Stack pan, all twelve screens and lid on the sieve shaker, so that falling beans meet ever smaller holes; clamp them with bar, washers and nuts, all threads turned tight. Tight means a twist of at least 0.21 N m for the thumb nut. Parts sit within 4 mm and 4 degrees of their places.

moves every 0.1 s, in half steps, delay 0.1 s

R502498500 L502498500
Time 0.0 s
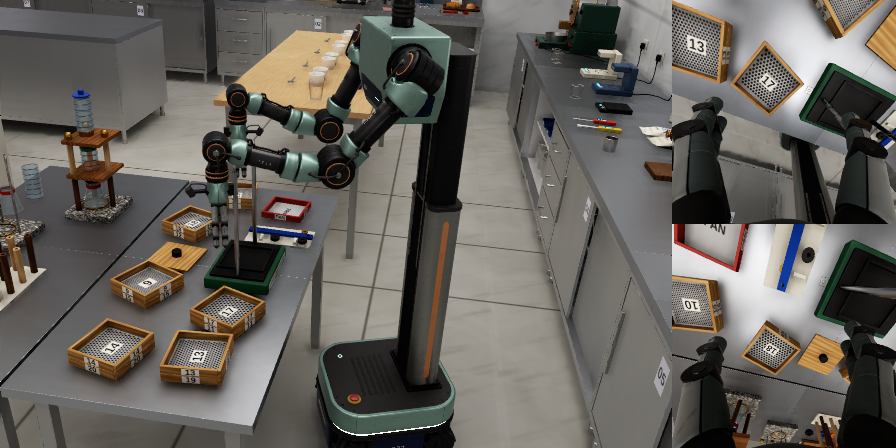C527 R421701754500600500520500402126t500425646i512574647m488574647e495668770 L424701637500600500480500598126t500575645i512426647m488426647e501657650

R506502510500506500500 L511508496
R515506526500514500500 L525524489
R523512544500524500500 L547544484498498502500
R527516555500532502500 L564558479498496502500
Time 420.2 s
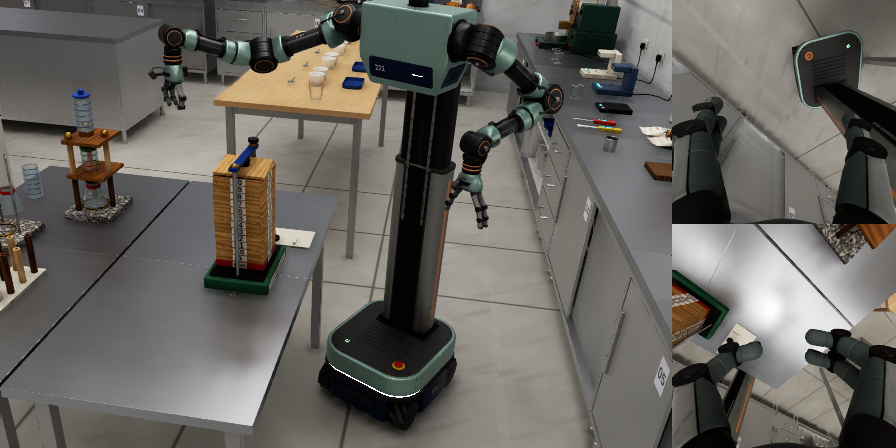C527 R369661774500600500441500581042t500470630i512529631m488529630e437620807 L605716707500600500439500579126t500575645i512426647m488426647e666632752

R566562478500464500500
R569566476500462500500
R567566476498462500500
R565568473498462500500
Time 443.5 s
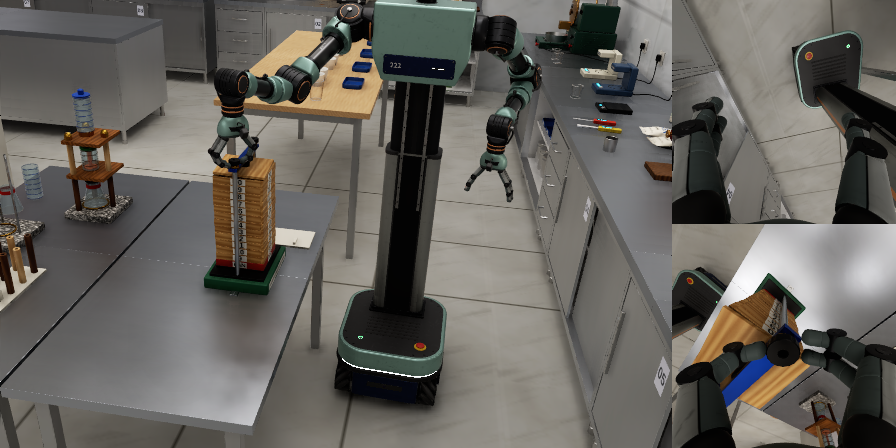C527 R430667669500600500418500443032t500475630i512524630m488524631e466626738 L635716753500600500411500546126t500575645i512426647m488426647e670632820

R502498502500502502500t500498500i500495500m500495500
Ri500495500m500495500
R502498502500504500500i500495500m500495500
R502498502500520500500i500495500m500495500
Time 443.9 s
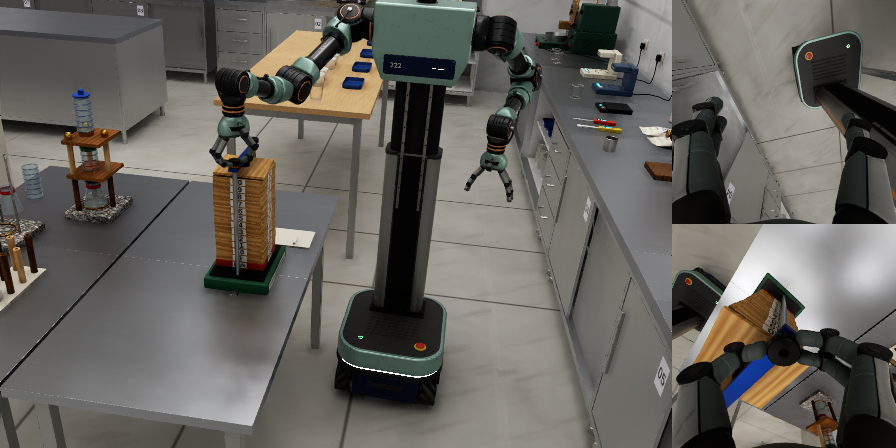C527 R430667669499600500417500444027t500474630i512519630m488519631e466626738 L635716753500600500411500546126t500575645i512426647m488426647e670632820

R502498502498538500500t500505499i500498499m500498499
R503498503498546500500t500511495i500494496m500494496
R503498505500546500500t500516492i500491494m500489493
R503498505500548500500t500515493i500490495m500487493
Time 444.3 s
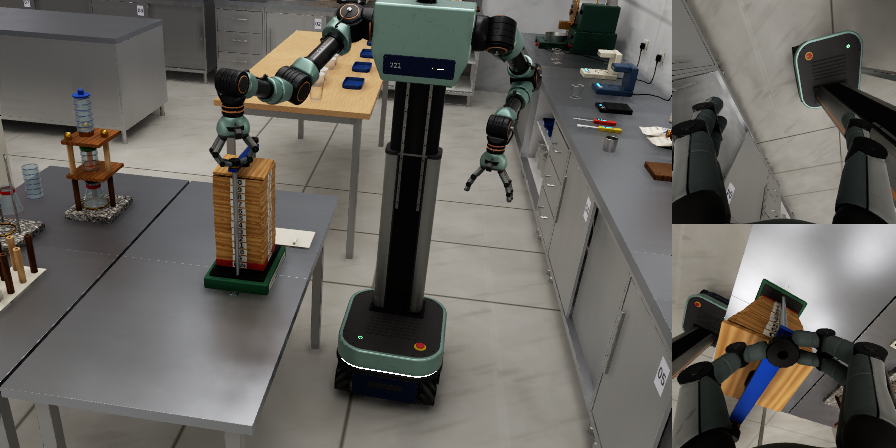C527 R430667669500600500406500467022t500478629i512515629m488518631e466627738 L634716753500600500411500546126t500575645i512426647m488426647e670632820

R501496504500548500500t500515493i500489495m500484493
R501496504500548500500i500490496
R503496505500548500500
R503496505500538500500
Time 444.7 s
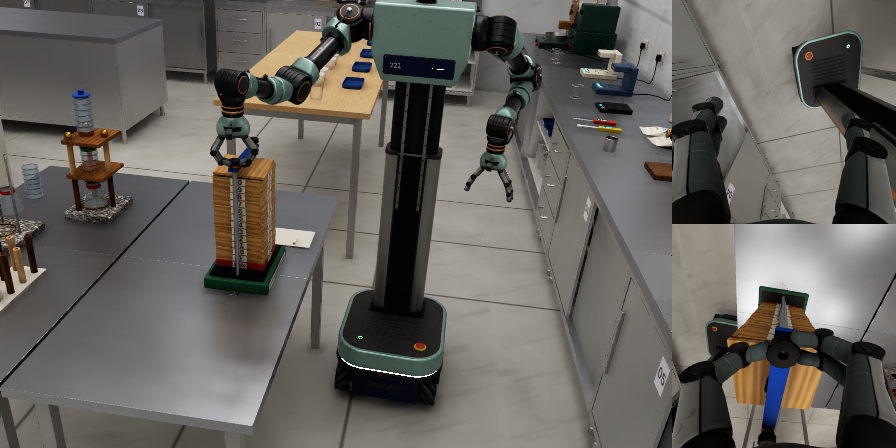C527 R430667669500600500400500500020t500479629i512514629m488518631e466626738 L634716753500600500411500546126t500575645i512426647m488426647e670632820

R503496505500524500500m500484492
R503496505500518500500
R503496505500518500500
R503496505500518500500
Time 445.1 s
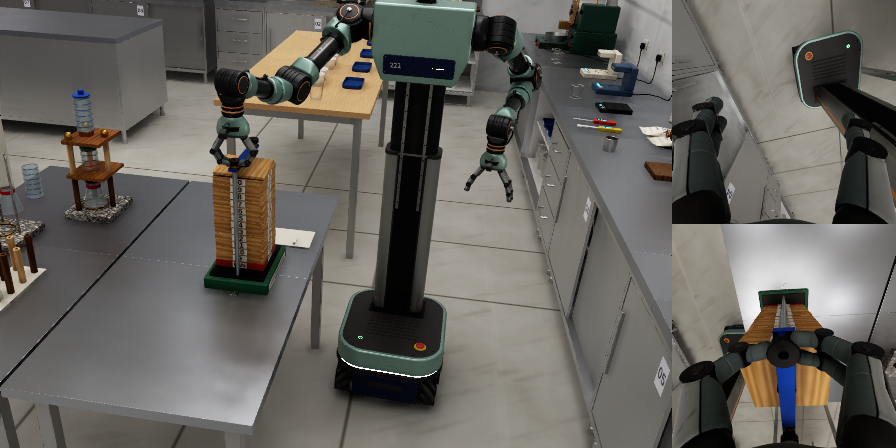C527 R430667669500600500402500517020t500479629i512514629m488518631e466626738 L634716753500600500411500546126t500575645i512426647m488426647e670632820

R503496505500518500500
R503496505498518500500
R503496505498518500500
R503496505500516500500
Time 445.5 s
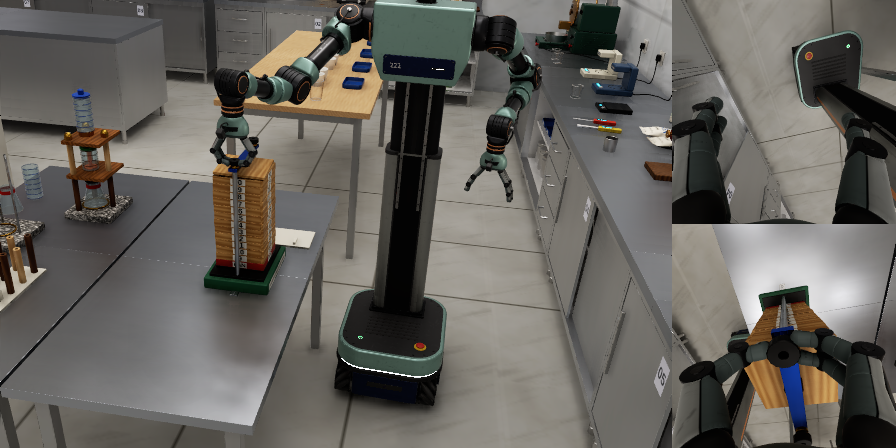C527 R430667669500600500404500529020t500479629i512514630m488518631e466626738 L634716753500600500411500546126t500575645i512426647m488426647e670632820

R503498505500516500500
R503498503500518500500
R503496503500520500500
R505496505500530500500
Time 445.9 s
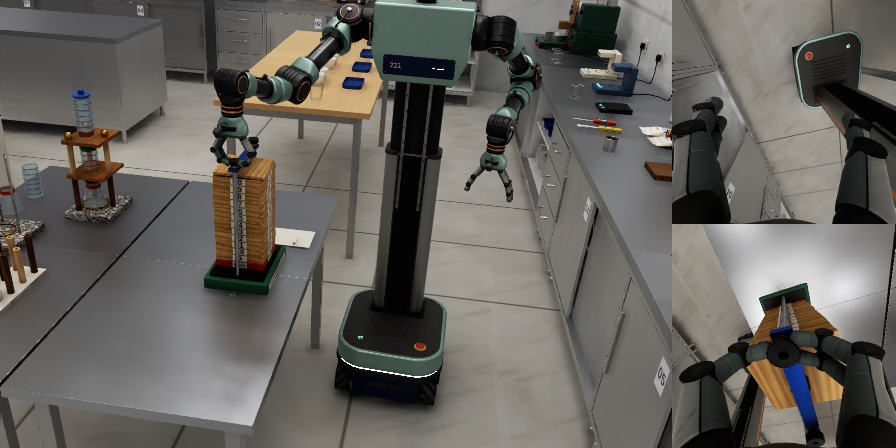C527 R430667669500600500408500540020t500479629i512514629m488518631e466626738 L634716753500600500411500546126t500575645i512426647m488426647e670632820

R505496503500542500500
R505496503500548500500
R505496503500546500500
R505496503500536500500
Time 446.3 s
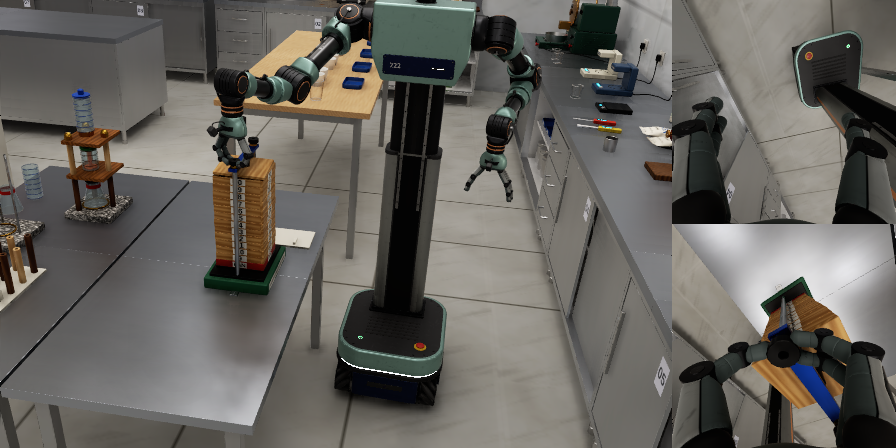C527 R430667669500600500423500564020t500479629i512514630m488518631e466626738 L634716753500600500411500546126t500575645i512426647m488426647e670632820

R505496503500526500500
R505496503500520500500
R505496503500518500500
R506496501500516502500
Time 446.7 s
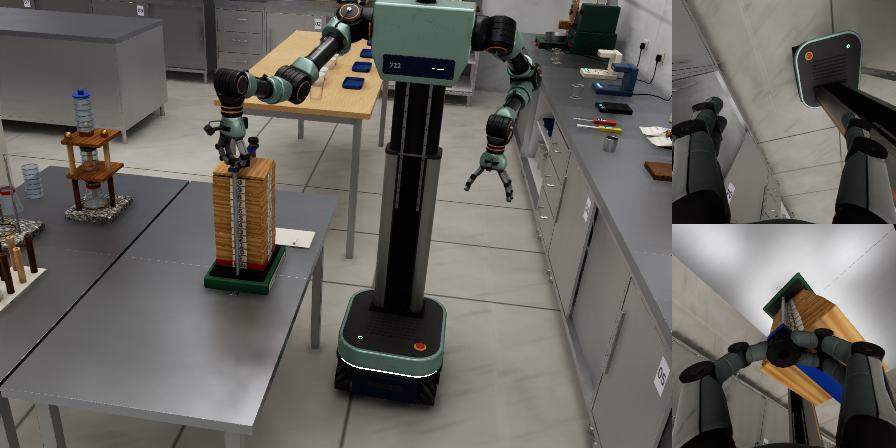C527 R430667669500600500436500577020t500479629i512514630m488518631e466626738 L634716753500600500411500546126t500575645i512426647m488426647e670632820

R506496501500518502500
R506496501498530500500
R506496501498540500500
R506496501500536500500
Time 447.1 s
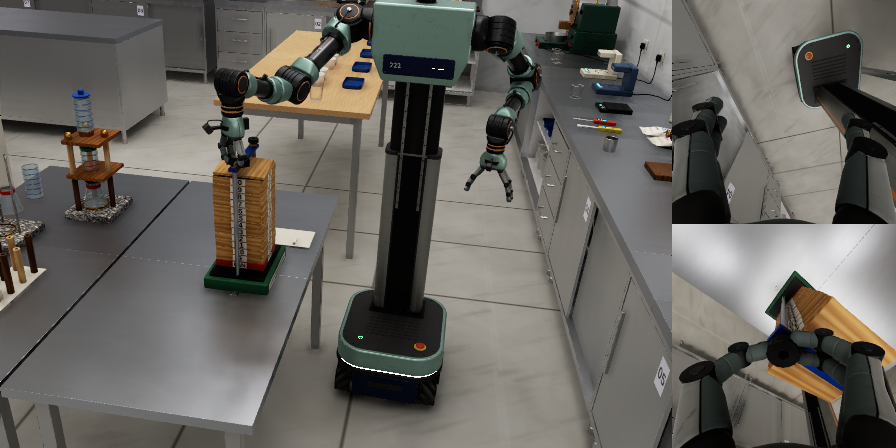C527 R430667669500600500450500587020t500479629i512514630m488518631e466626738 L634716753500600500411500546126t500575645i512426647m488426647e670632820

R506496501500524500500
R506496501500518500500
R506496501500518500500
R506496501500518500500
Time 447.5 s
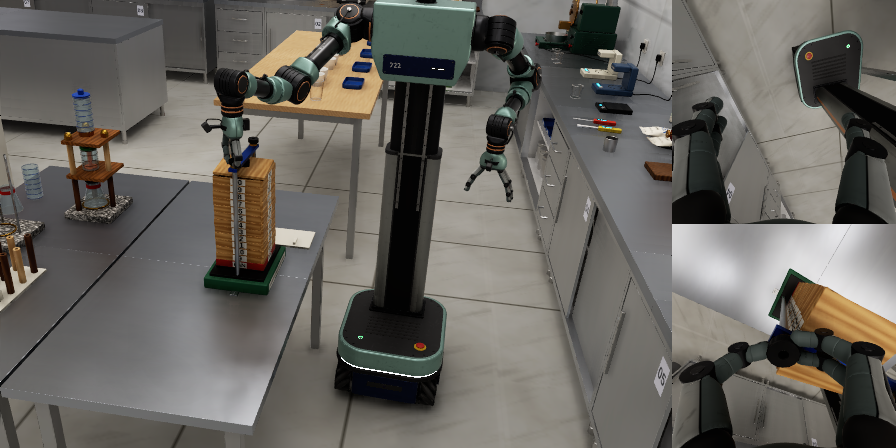C527 R430667669500600500466500594020t500479629i512514630m488518631e466626738 L634716753500600500411500546126t500575645i512426647m488426647e670632820

R506496501500518500500
R506496501500530500500
R506496501498540502500
R506496499498536502500
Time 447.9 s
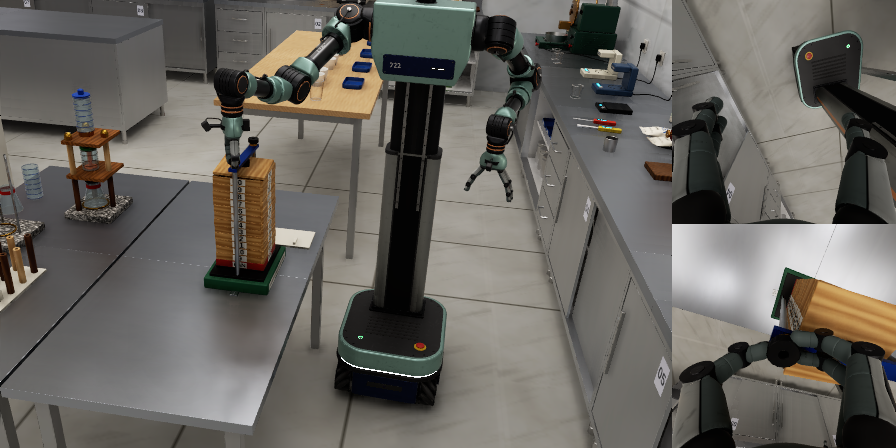C527 R430667669500600500483500599020t500479629i512514630m488518631e466626738 L634716753500600500411500546126t500575645i512426647m488426647e670632820

R504496499500524500500
R504496499500518500500
R504496499500516500500
R504496499500516500500
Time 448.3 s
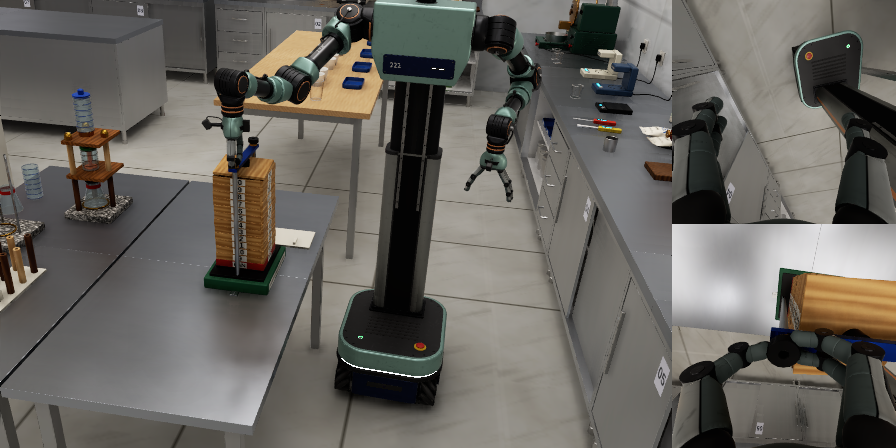C527 R430667669500600500500500600020t500479629i512514630m488518631e466626738 L634716754500600500411500546126t500575645i512426647m488426647e670632820

R504496499500520500500
R504496499498532500500
R504496499498538500500
R504496499500528502500
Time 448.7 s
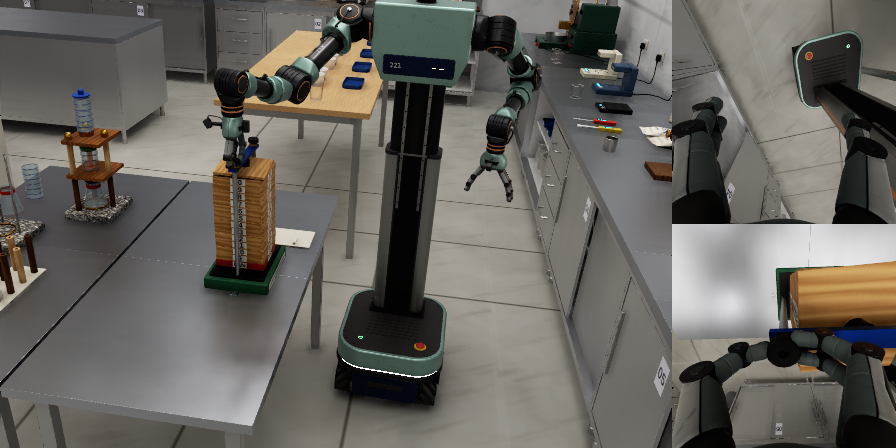C527 R430667669500600500518500598020t500479629i512514630m488518631e466626738 L634716754500600500411500546126t500575645i512426647m488426647e670632820

R504496499500512502500
hold
hold
R502498502500500500500
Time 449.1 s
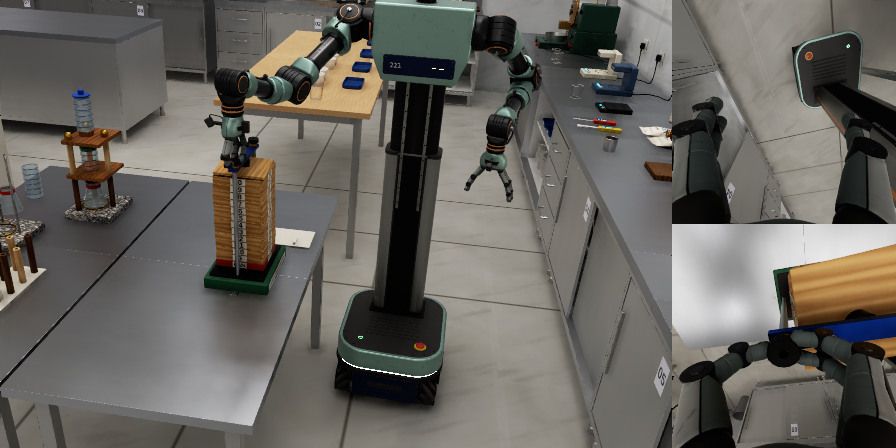C527 R430667670500600500525500597020t500479629i512514630m488518631e466627738 L634716753500600500411500546126t500575645i512426647m488426647e670632820

hold
hold
hold
R502498502500500500500
hold
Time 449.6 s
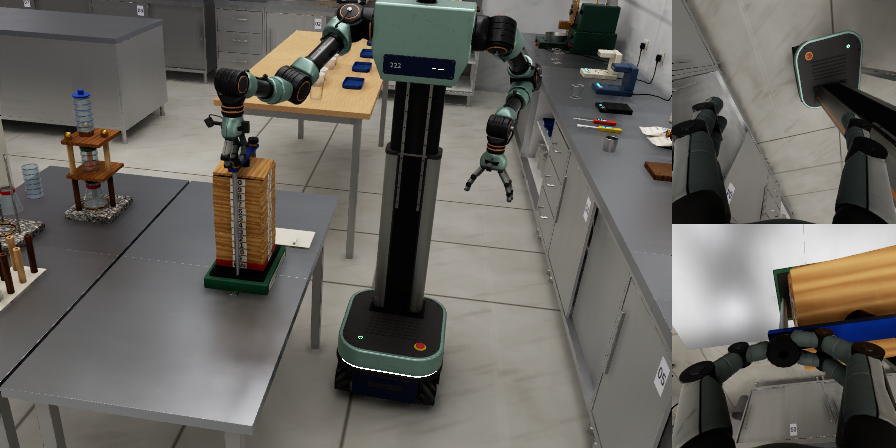C527 R430667670500600500525500597020t500479629i512514630m488518631e466626738 L635716753500600500411500546126t500575645i512426647m488426647e670632820

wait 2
Ri500491496
R502496500t500507497i500496499m500492497
R504496499500502500500t500499500i500499500m500499500
Rt500498500i500501500m500501500
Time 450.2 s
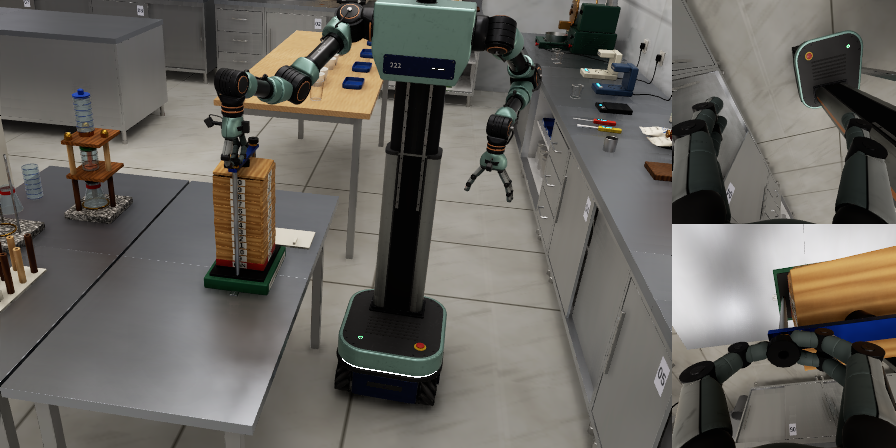C527 R430667670500600500524500597020t500479629i512514630m488518631e466626738 L635716753500600500411500546126t500575645i512426647m488426647e670632820

R504498499498494500500t500497500i500503500m500502500
R504498499498454500500t500497500i500504500m500503500
R504498499500412500500t500494501i500510500m500506499
R504498501500390502500t500497500i500510500m500506499
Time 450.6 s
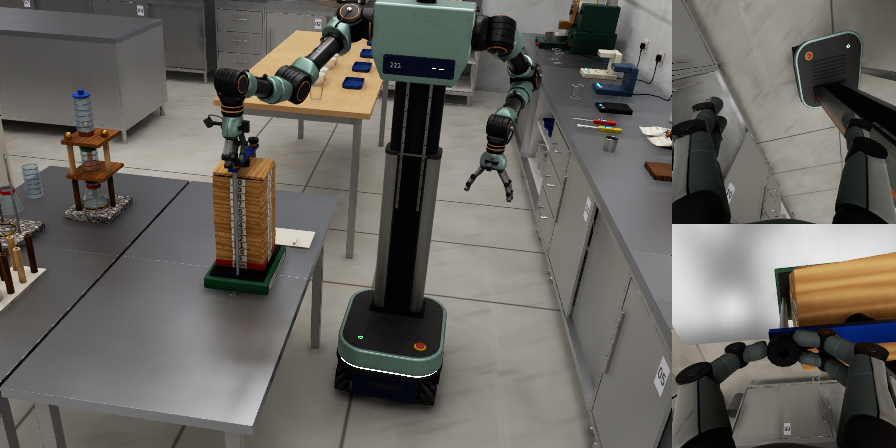C527 R430667669500600500512500599027t500476629i512517630m488521631e466626738 L634716753500600500411500546126t500575645i512426647m488426647e670632820

R504498501500386502500t500499500i500509500m500504500
R501498504500382500500i500503500m500501500
R501496504500384500500
R502498502500386500500i500498500
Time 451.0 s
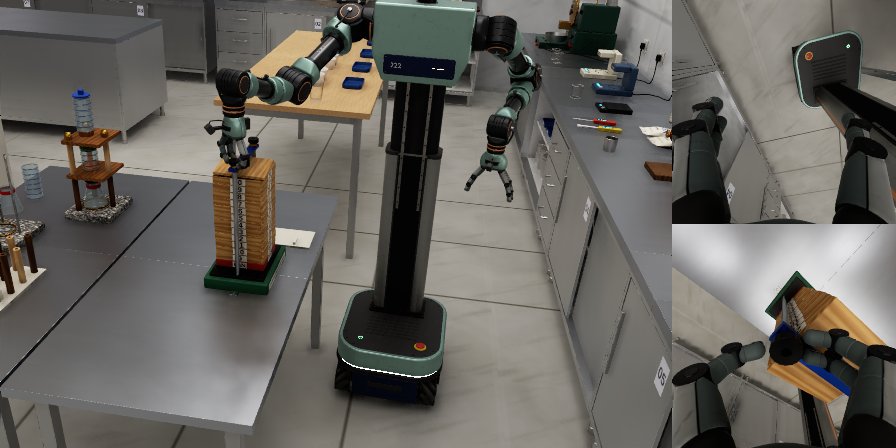C527 R431667669500600500435500576037t500473629i512527630m488526631e466627738 L635716753500600500411500546126t500575645i512426647m488426647e670632820

R502498502500384500500
R502498502500386500500
R500498502500388500500
R502498502500384500500
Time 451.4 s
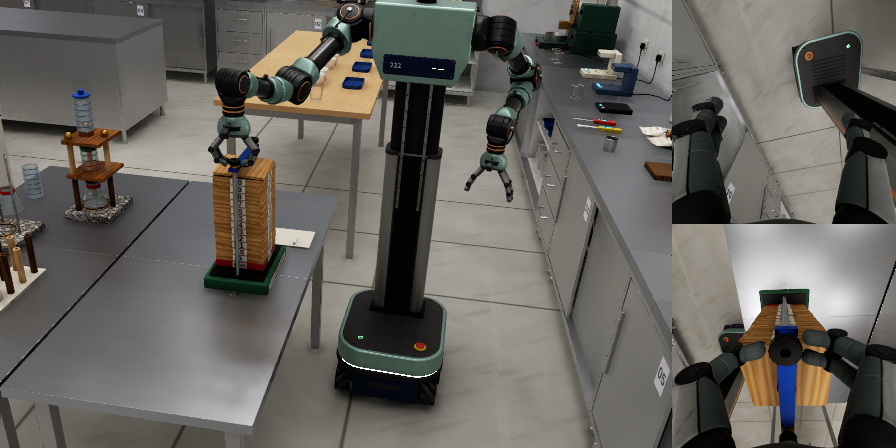C527 R431667669500600500400500504036t500473630i512526630m488526631e466627738 L635716753500600500411500546126t500575645i512426647m488426647e670632820

R502496502500384500500
R502498502500384500500
R502498502500384500500
R502498502500384500500
